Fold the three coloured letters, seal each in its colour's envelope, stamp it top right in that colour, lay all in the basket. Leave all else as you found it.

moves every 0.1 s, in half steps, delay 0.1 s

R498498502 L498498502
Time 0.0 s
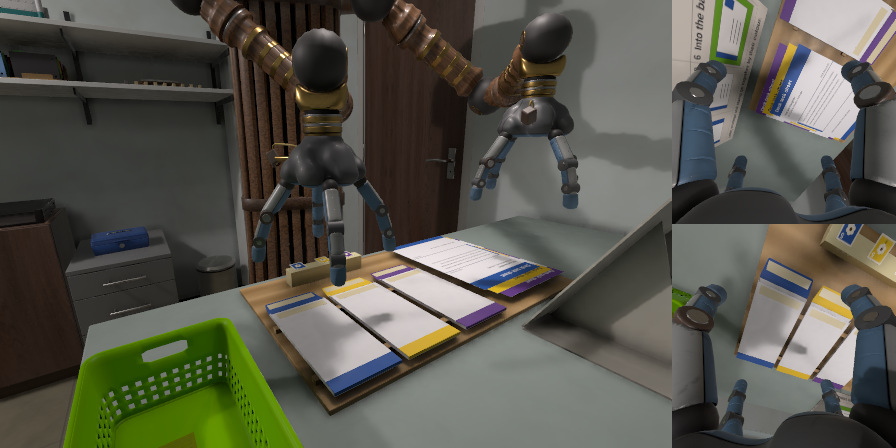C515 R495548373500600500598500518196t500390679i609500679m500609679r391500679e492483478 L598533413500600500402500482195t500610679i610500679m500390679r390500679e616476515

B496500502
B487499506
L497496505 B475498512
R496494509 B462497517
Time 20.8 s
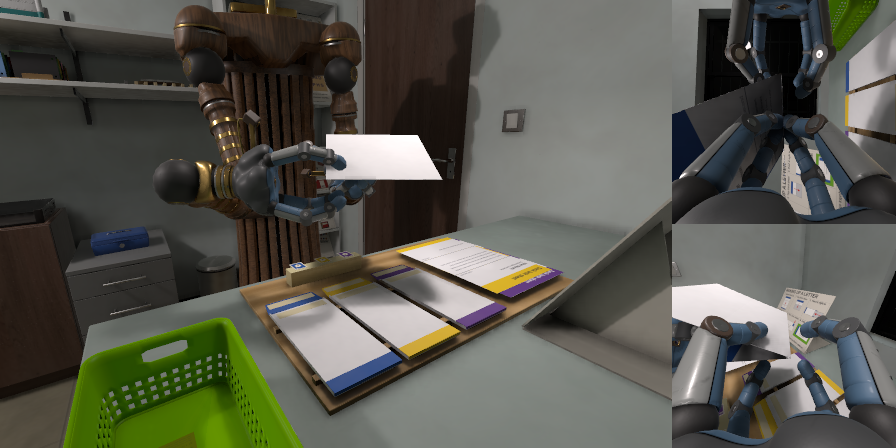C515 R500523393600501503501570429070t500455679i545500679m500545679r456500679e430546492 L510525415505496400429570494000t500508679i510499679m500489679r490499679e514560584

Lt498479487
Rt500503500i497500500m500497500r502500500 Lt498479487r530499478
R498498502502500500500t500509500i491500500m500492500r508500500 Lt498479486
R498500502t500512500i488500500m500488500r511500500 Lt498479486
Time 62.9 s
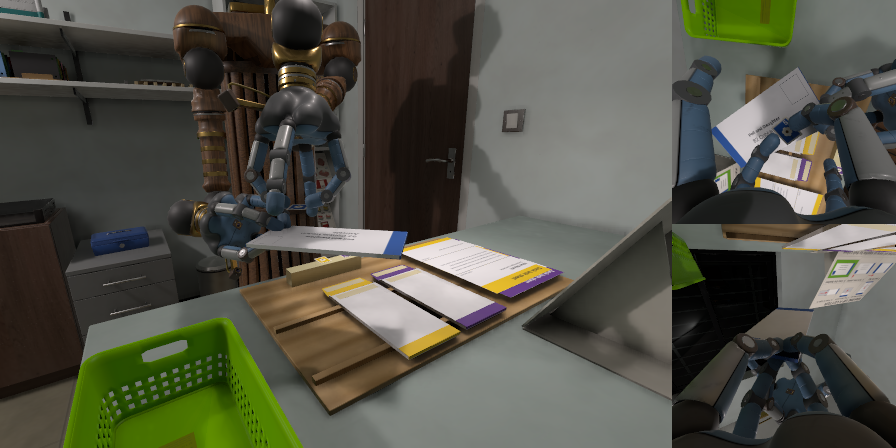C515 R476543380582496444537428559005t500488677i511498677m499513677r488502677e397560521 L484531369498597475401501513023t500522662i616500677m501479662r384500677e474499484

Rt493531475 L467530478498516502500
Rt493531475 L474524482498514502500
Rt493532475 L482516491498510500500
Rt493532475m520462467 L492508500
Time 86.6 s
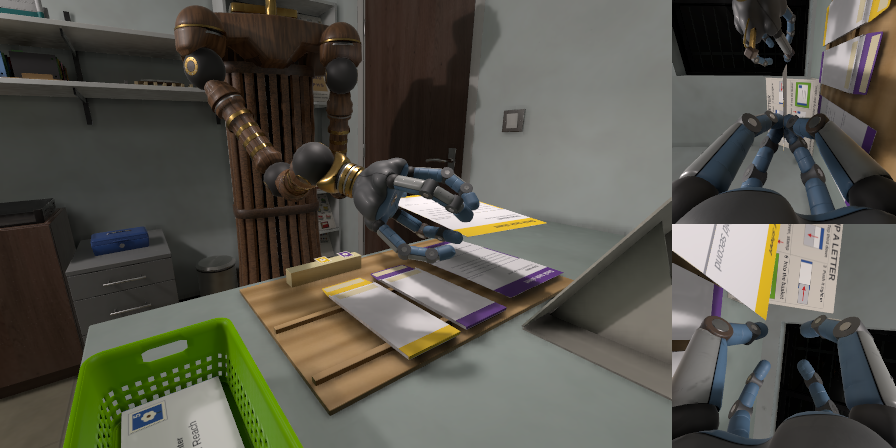C515 R545538369583530454480437425070t500455679i545500679m500545679r455500679e455536500 L538542450541501409434570472000t500509679i510500679m500489679r490499679e499554617

R407470459525496469500 L461476454498514500500
R404476463539492468500 L463476456498514500500
R399482470553486470500 L461476456498516498500
R398488478566480471500 L461478456498516498500t500479486i472500481m500530479r528502480
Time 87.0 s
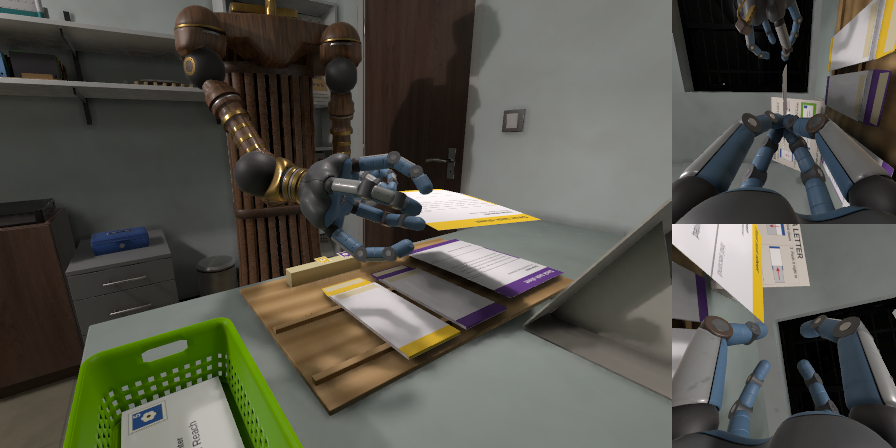C515 R525532360590517459469457415070t500455679i545500679m500545679r455500679e450536492 L529537440531500405432570478000t500509679i510500679m500489679r490499679e505557609

R396496487574478474500 L461478456498514500500
R395504493579476479500e474452407 L463476456498514500500
R396506497578476483500 L463476456498516498500
R398506501574476484500 L463476456498516498500
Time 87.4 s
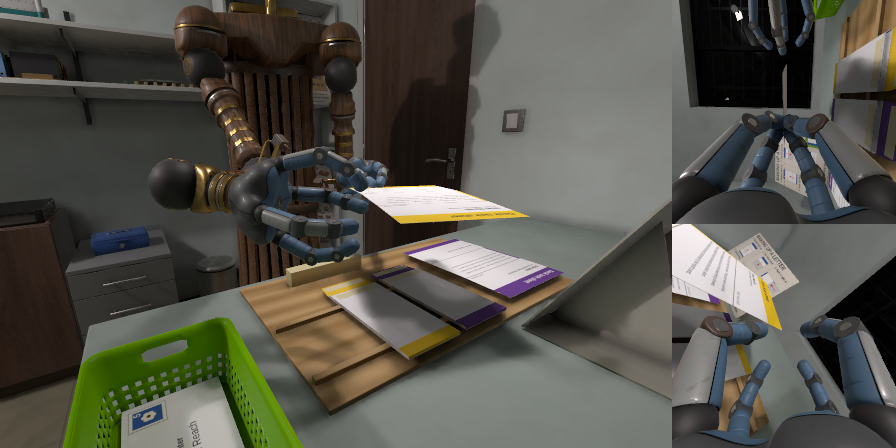C515 R503531358597514482480514403070t500455679i545500679m500545679r455500679e445528474 L521532429520498402430570485000t500509679i510499679m500489679r490499679e509559599

R399510503568480485500 L464476458500514498500
R409510503558484485500 L464476460500514498500
R459516508540488486500 L469482465498512500500
R514522510525494491500 L477486474498510500500
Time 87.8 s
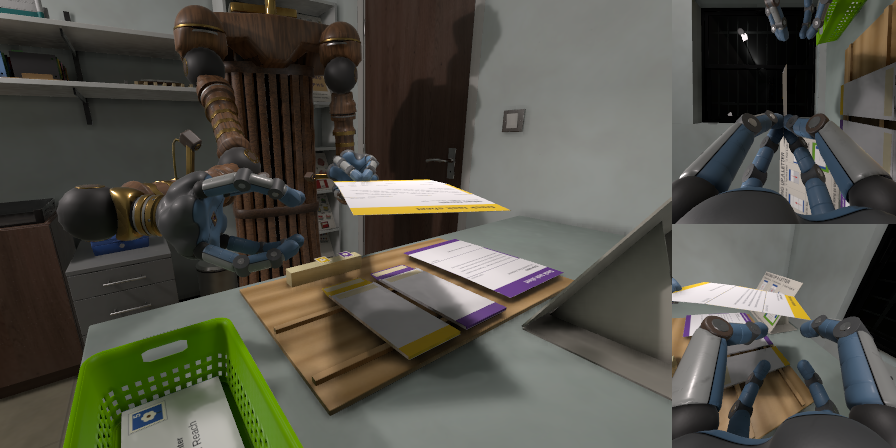C515 R481533359600505501498562421070t500455679i545500679m500545679r455500679e435522460 L512527419509497400430571492000t500509679i510499679m500489679r490499679e510560589

R547522510514496497500 L490490488
R550514507504498499500
R529506505
R509500504
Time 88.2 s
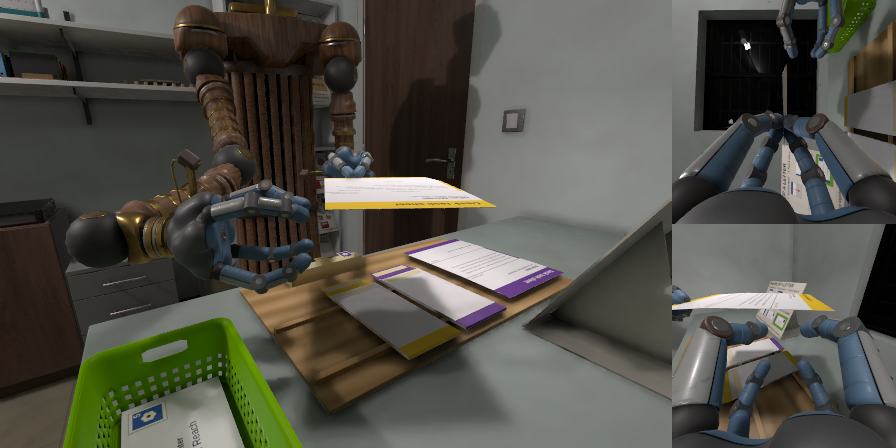C515 R487537360600499505504571430070t500455679i545500679m500545679r455500679e434520458 L509525415505496400429571494000t500509679i510499679m500489679r490499679e510561584

hold
hold
hold
R500498502
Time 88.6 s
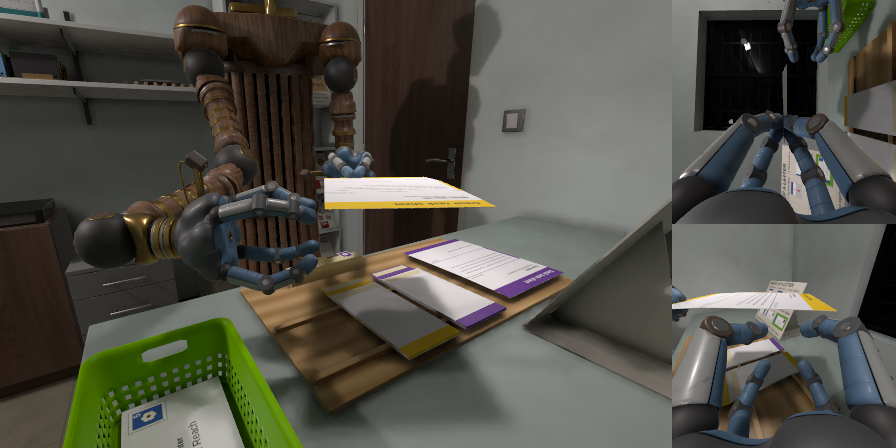C515 R489538360600500505504571429070t500455679i545500679m500545679r455500679e435521459 L509525415505496400429571494000t500509679i510499679m500489679r490499679e510561584

hold
L503500504
hold
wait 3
Re484508499
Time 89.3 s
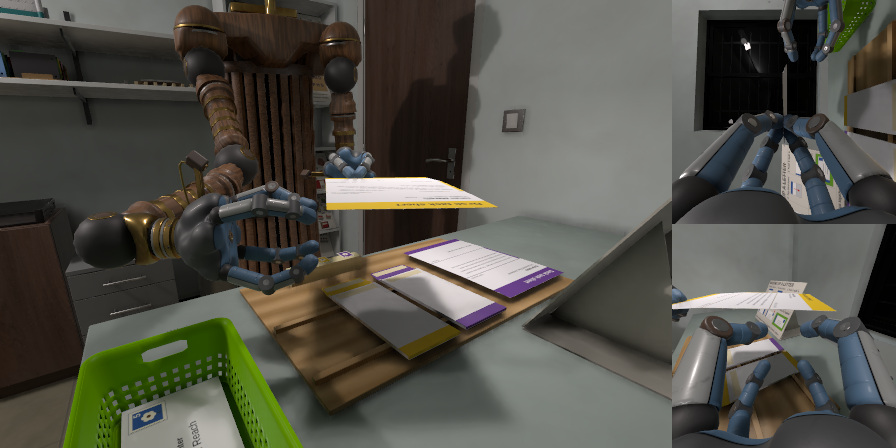C515 R489538360600500505504571429070t500455679i545500679m500545679r455500679e435521459 L510525415505496400429571494000t500509679i510499679m500489679r490499679e510561585

Re474518503
Re472518501
Re470514502
R498498502e470514502
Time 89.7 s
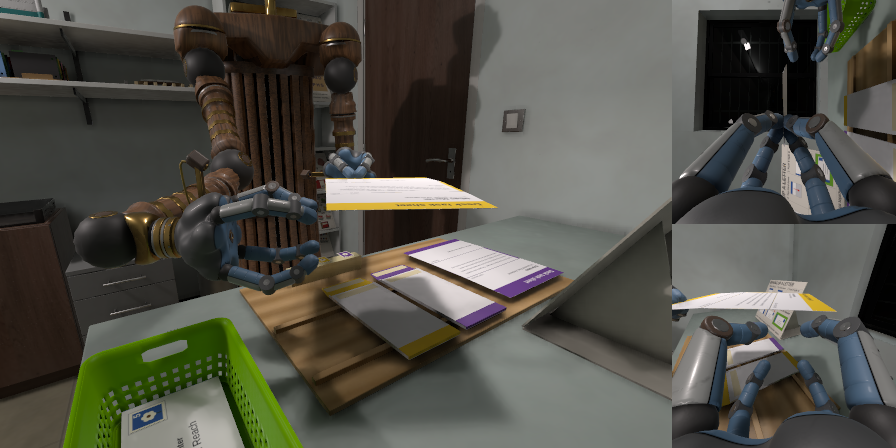C515 R489538360600500505503571429070t500455679i545500679m500545679r455500679e431524460 L510525415505496400429571494000t500509679i510499679m500489679r490499679e510561585

Re469512500
Re471512499
Re471510499 Lt499478485i473500482
Re471510499
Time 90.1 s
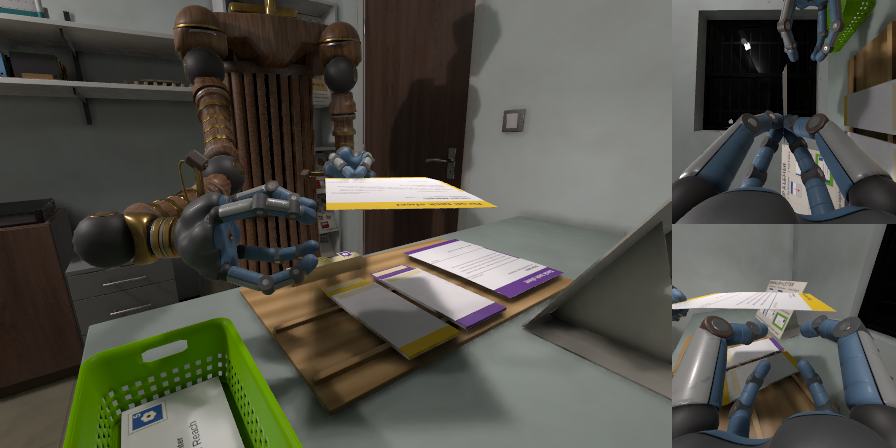C515 R489538360600500505503571429070t500455679i545500679m500545679r455500679e425527460 L509525415504496400429571494000t500509679i510499679m500489679r490499679e510561585

hold
hold
hold
R521498504
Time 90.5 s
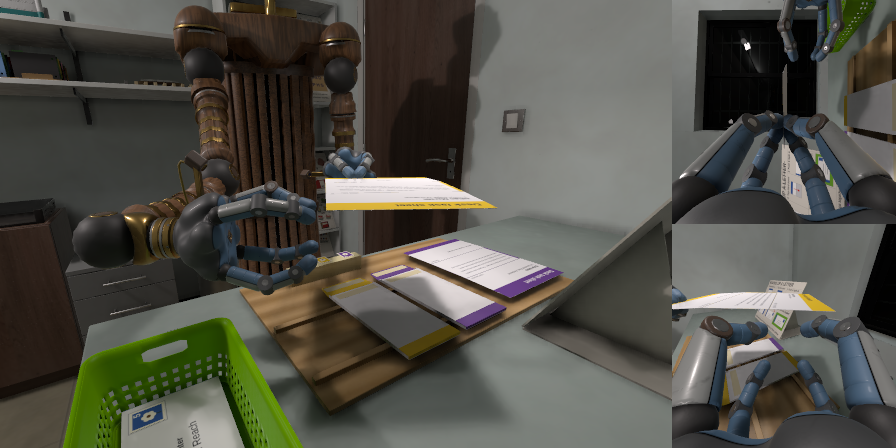C515 R488538360600500505503571429070t500455679i545500679m500545679r455500679e421529461 L509525415505496400429571494000t500509679i510499679m500489679r490499679e510561585

R540498507
R552488508
R554474508
R536452507
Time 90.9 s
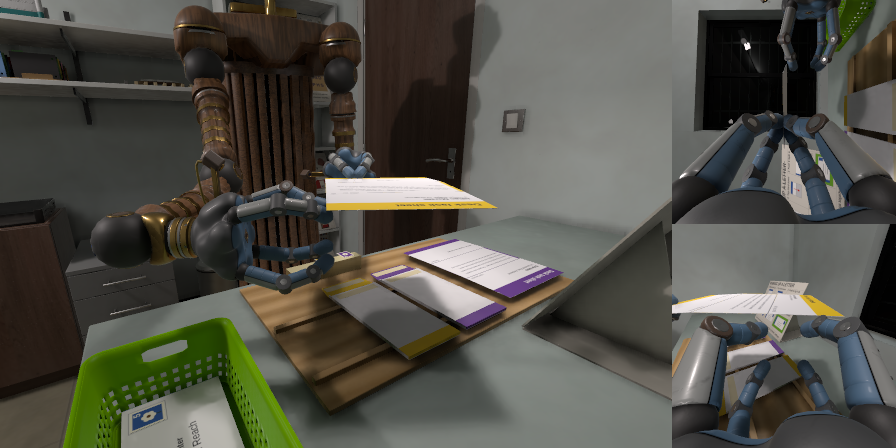C515 R496537360600500505504571429070t500455679i545500679m500545679r455500679e424529461 L509525415505496400429571494000t500509679i510499679m500489679r490499679e510561585

R510434508e507498503
R498428521
R496434535
R497454551
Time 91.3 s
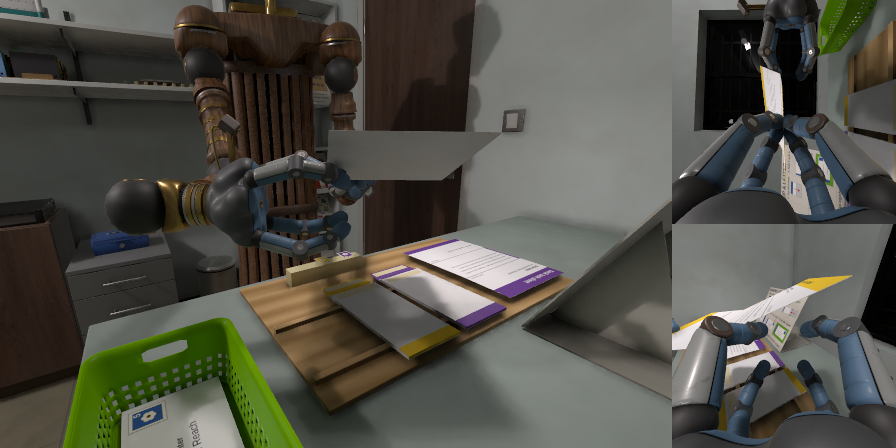C515 R500524363600500504503571429070t500456679i545500679m500545679r455500679e427529464 L510525415505496400429571494000t500509679i511499679m500489679r490499679e510561585

R496476566
R495498572
R496514574500498498500
R496522574
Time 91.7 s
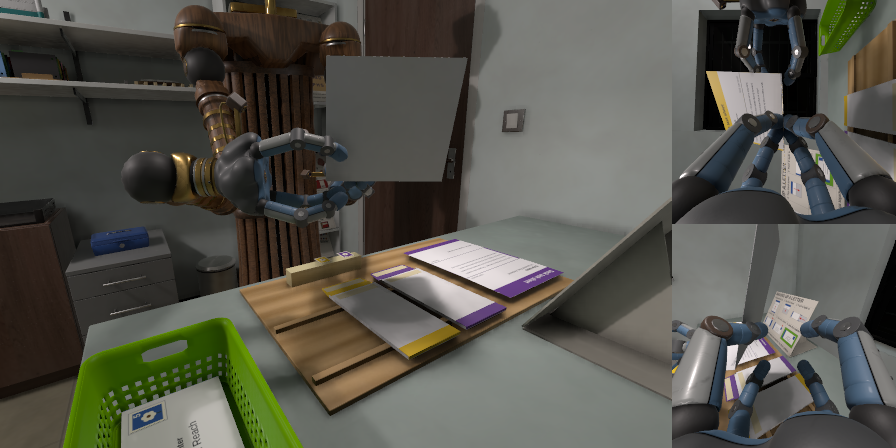C515 R500518376600501504502571429070t500456679i545500679m500545679r455500679e427538475 L510525415505496400429571494000t500509679i510499679m500489679r490499679e510561585

R495522570
R495516560t500499500
R497512547
R499506527
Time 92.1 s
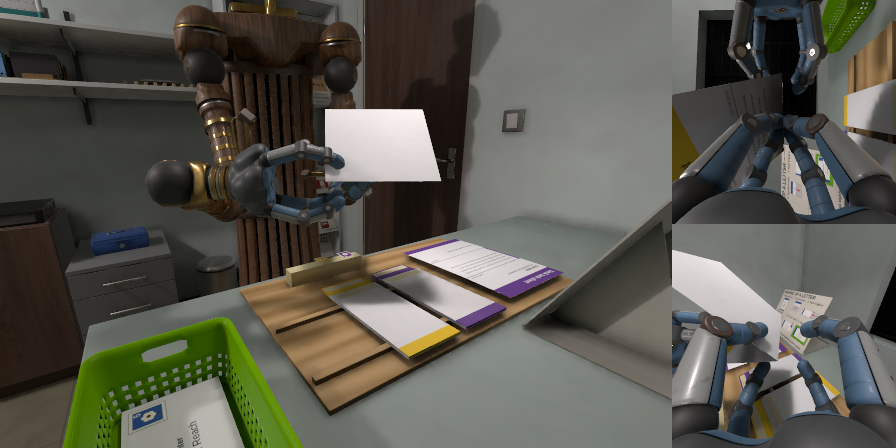C515 R499523390600500504503571429070t500455679i545500679m500545679r455500679e423547489 L510525415505496400429571494000t500509679i510499679m500489679r490499679e510561585

hold
Rt500501500
hold
hold
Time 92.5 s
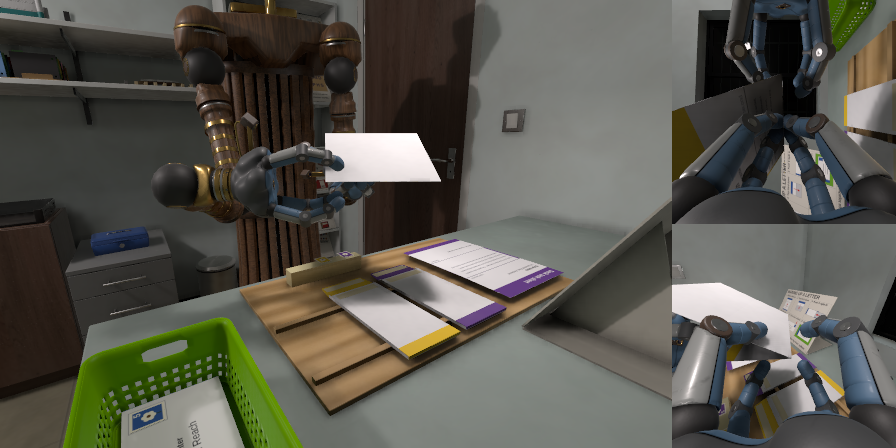C515 R499524393600500505504571429070t500455679i545500679m500545679r455500679e422548491 L510525415505496400429571494000t500509679i510499679m500489679r490499679e510561585

hold
R501500504
R503502504
hold
R500498502
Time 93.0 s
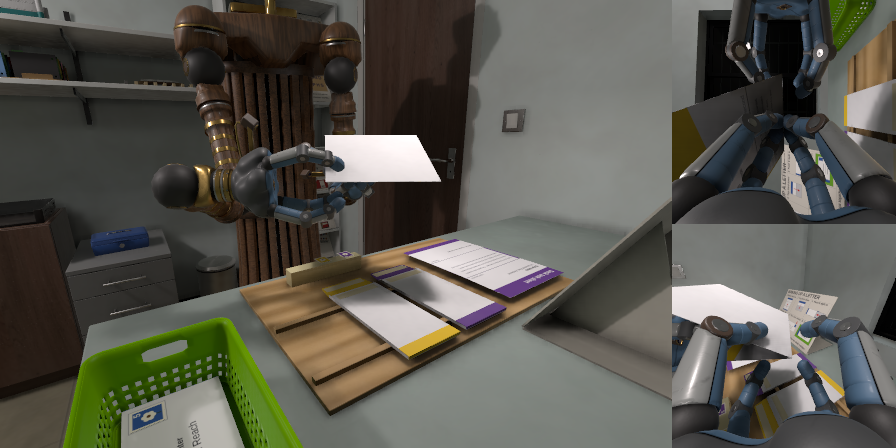C515 R499524394600500505504571429070t500456679i545500679m500545679r455500679e422548491 L510525415505496400429571494000t500509679i510499679m500489679r490499679e510561585

hold
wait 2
Rt500505500i495500500m500495500r506500500
R500498502502500502500t500511500i489500500m500489500r512500500 Lt499478484i474501482m501530479r528503479
R500500502504500501500t500512500i489500500m500488500r513500500 Lt499478484
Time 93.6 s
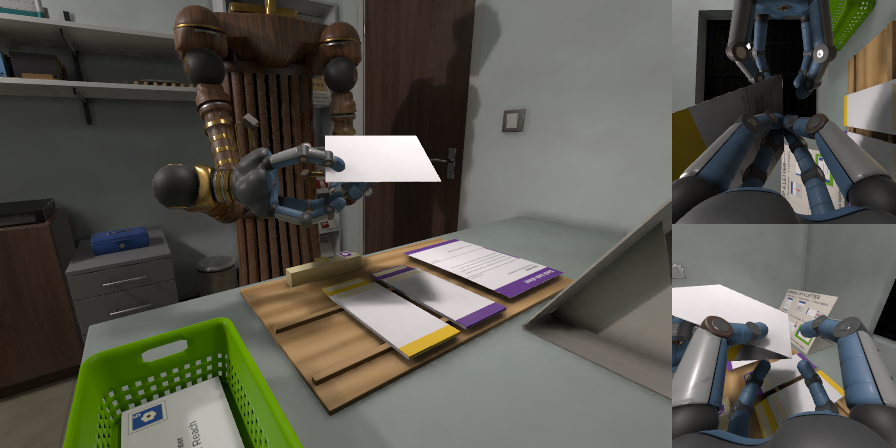C515 R499524394600500505504571429068t500457679i544500679m500544679r456500679e422548491 L510525415505496400429571494000t500509679i510499679m500489679r490499679e510561585

R498500502506500499500t500512500i488500500m500488500r513500500 Lt499478485r528503480
R498500502506500499500t500512500i488500500m500488500r513500500
R498498502506500501500t500512500i488500500m500488500r513500499
R500498502504500501500t500513500i487500500m500487500r514500499
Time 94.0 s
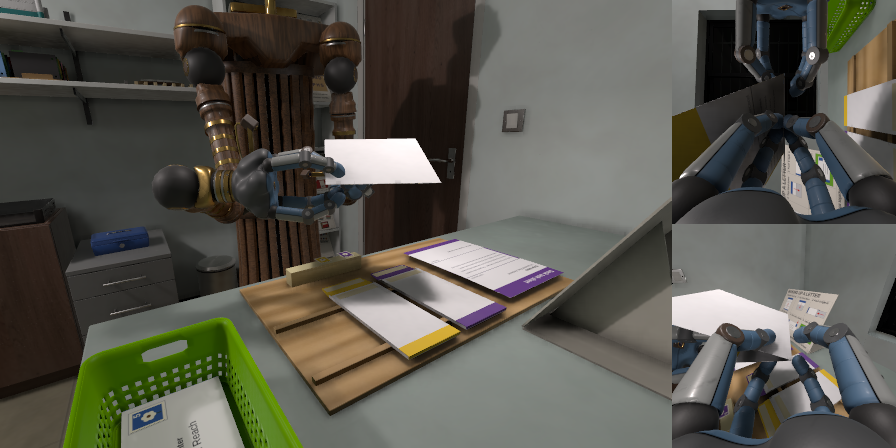C515 R499524394600500505504574432038t500472679i530500679m500530679r471500680e422548491 L510525415505496400429571494000t500509678i511499679m500489679r490499678e510561585

R500500502504500501500t500512499i487500499m500487499r512500499
R500500502506500501500t500506499i492500499m500493499r506500499
R498500502506500499500t500499499i494500499m500494499r501499499
R498498502504500499500t500505497i495500497m500494497r507499496
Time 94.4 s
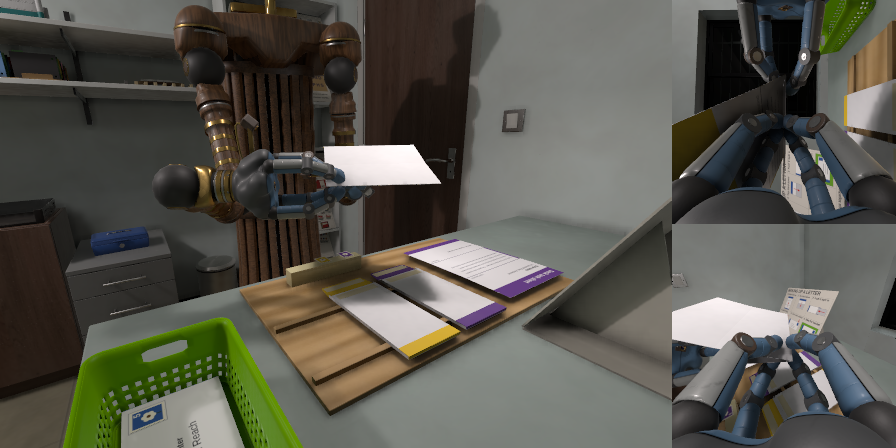C515 R499524394600500505503577436013t500484680i516500679m500516679r483501680e422548491 L510525415505496400429571494000t500509679i511499679m500489679r490499678e510561585

R498498502504500501500t500514493i486500491m500485491r518499490
R500498502506500501500t500521488i477500484m500477484r527499483 Lt499477485i474500483
Rt500521488i478500485m501475483r528498482 Lt499477485
R498500500504500499500t500519488m501476484r526497483 Lt499477485
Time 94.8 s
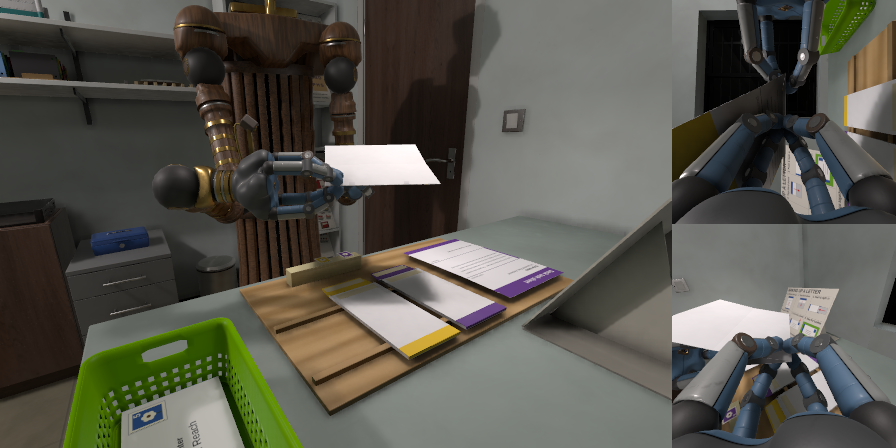C515 R499525394600500505503579439006t500486678i510499675m499512677r487502678e422548491 L509525415504496400429571494000t500509679i511499679m500489679r490499678e510561585

Rr526496483 Lt499478485r528501480
R498498502502500500500 Lt499478485
R498498502 Lt499478485
hold
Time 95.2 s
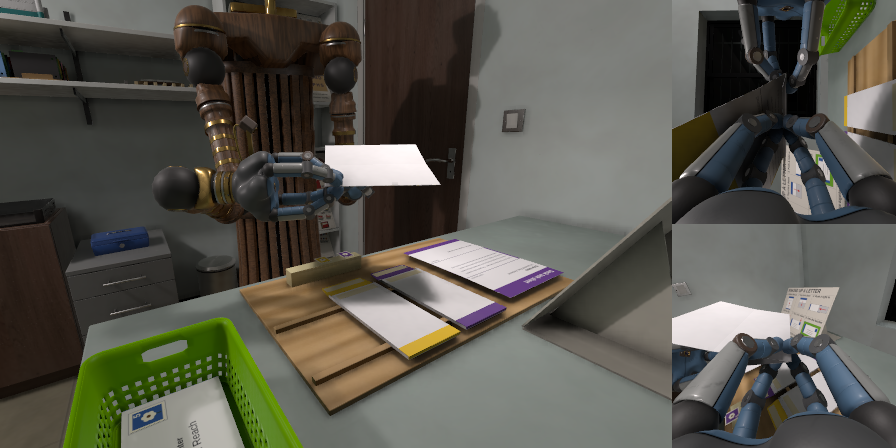C515 R499525394600500505504581441005t500487678i509499675m499512677r487502677e422548491 L509525415504496400429571494000t500509679i511499679m500489679r490499678e510561585

hold
Ri481501487m502477485r526495483 Lt499488493i486500492m500516491r515501491
Lt500501500i499500500m500501500r501500500
Li501500500m500499500r499500500
Lt500501499i501500499m500499499r499500499
Rt500519488r525494483 Lt500501499i502500499m500499499r499500499
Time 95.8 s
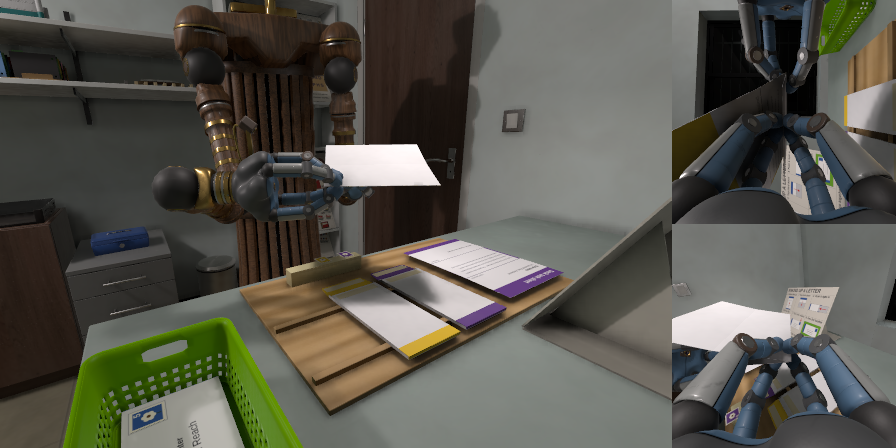C515 R499525393600500505503581441005t500487678i510499675m499512677r487502678e422548491 L510525415504496400429571494004t500511679i512499680m501487681r488499680e510561585

Lt500502499i502500499m499498499r498500499
Lt500506500i506501499m499494499r495500500
Li506501499r496501500
Rr526493483 Li506502499m498494499
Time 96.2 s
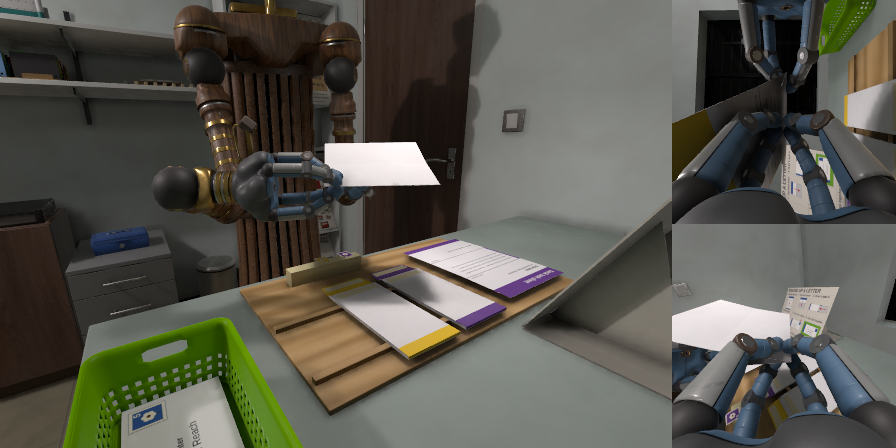C515 R499525394600500505503581441005t500487678i509499675m499512677r487502678e422548491 L510525415505496400429571494009t500514678i514499679m501485679r486499678e510561585

Li505502501
L498498513i505502501r499500500
L496500531i504502502m498498501
L494502556i502502501
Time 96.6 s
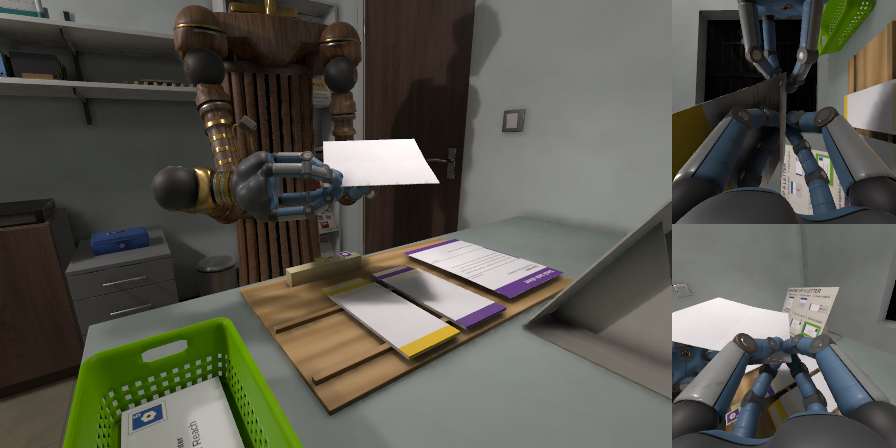C515 R499525393600499506504581442005t500487678i509499675m499512677r487502678e422548491 L510525416504496400429571494018t500517679i519500678m500480678r483500679e510560586

Rm503478485r525492482 L494504578m499501500e522490575
Rr523501484 L493502595502498500500i499500500m500503500e523484589
L493500603504500501500i497499500m501503500e517478599
Rt500513492i488501493m503487491r516501489 L494486597504500501500e513476591
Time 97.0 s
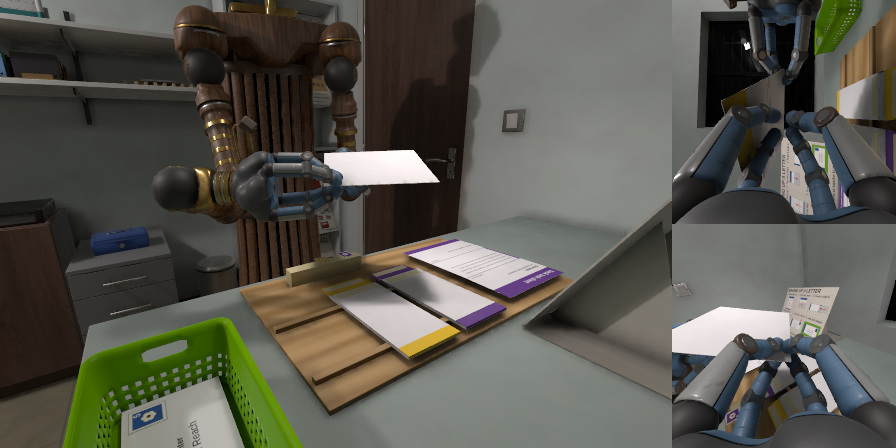C515 R499525394600500505504581441003t500488677i509499675m500510676r490499676e422548491 L509526432505497400429571495018t500517679i521501679m499480679r482500679e514558602

Rt500512493i489501494m503487492r516500490 L496460584i497499500
L498442564
L500438543
L498454523
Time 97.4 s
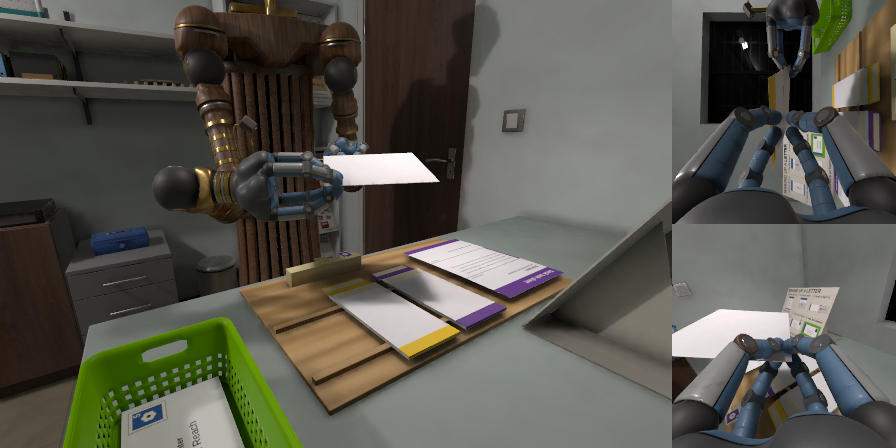C515 R499525394600500505504581441004t500488678i510500675m500512677r490500677e422548491 L508519450505500400429570496016t500517679i518500679m500482679r482500679e517553619

L498478509
Rr517499489
L500498502500500500500
hold
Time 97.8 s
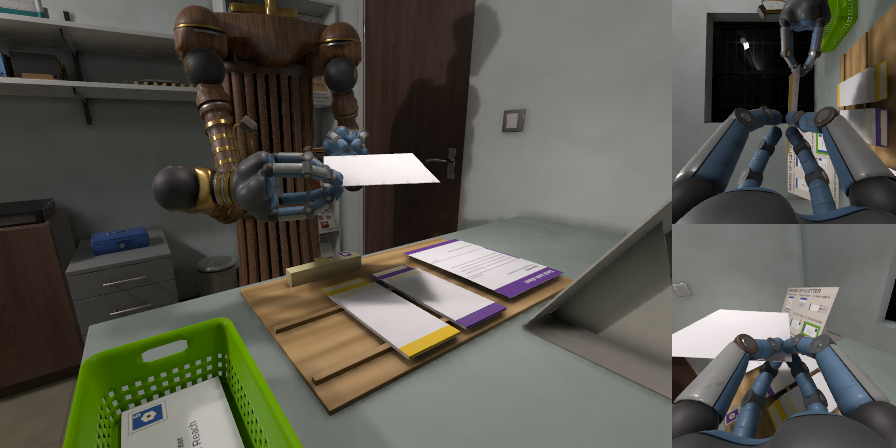C515 R499525393600500505503581441004t500488678i510500675m500512677r490500677e422548491 L508513453505500400429570496016t500517679i518500679m500482679r482500679e518553619

hold
R500500502488500500500r517498488 L495486495t500506500i506500500m500495500r494500500
R500500502476500501500 L493474483t500512500i511500500m500489500r489500500
R500502502474500501500t500513492i487500492m503485491r519498487 L495482464t500516500i516500500m500484500r484500500
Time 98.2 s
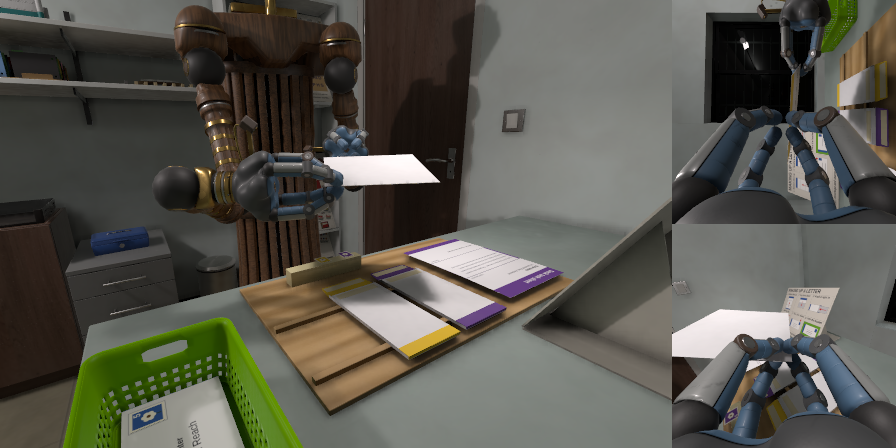C515 R499525394600500505503579438004t500488678i510500675m500512677r490500677e422548491 L508512453505500400429570496018t500519679i518500679m500481679r482500678e518553618

R500502502476500501500t500515490i485500490m502483489r522498484 L499500449
R500500502486500499500t500516489i482500488m502480487r524498482 L499524453i508500500
Rt500517488i481501487m502479486r525498481 L502544465
Rt500515490i485500490m503483489r523498483 L501552473e502502491
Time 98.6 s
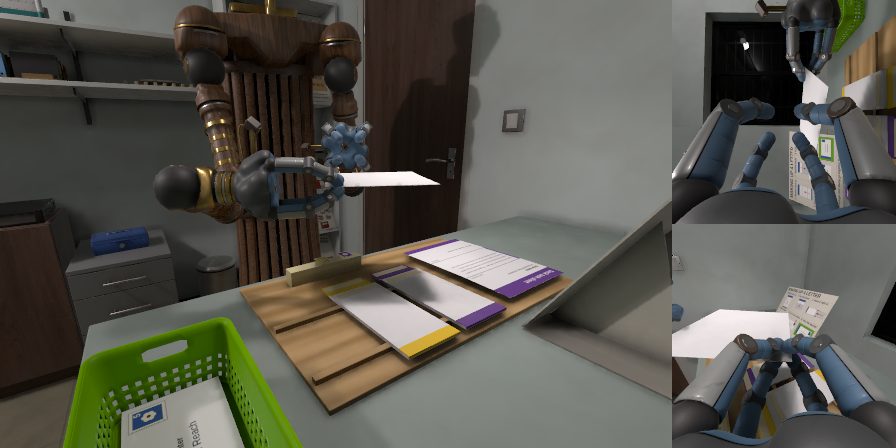C515 R500526393600501505503567426003t500489677i510500675m500511677r490500676e422548491 L508512443505500400429570496048t500534679i533500679m500466679r467500678e516557607

Rt500511493i490500494m503488493r518498488 L499554476e502502491
L500552469
Rm502488493r518497487 L503548463
R498498500t500513492i486501491m502485491r521497485 L503534453
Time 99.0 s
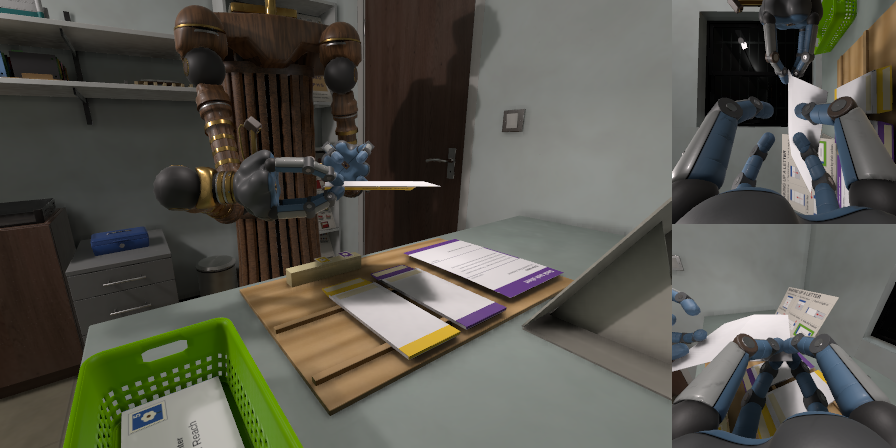C515 R500526394600501505503567426003t500489677i510499675m501511677r490501676e422548491 L508524436505499400429570496050t500535679i535500679m500465679r466500678e515557604

Rt500515490i483501489m502483489r524497482 L502518445
Rt500517489i481501487m502480487r526497480 L501500443
Rt500515491i484501490m502483490r523497483 L502488445
Rt500511493i490501495m502489494r518497487 L501484453
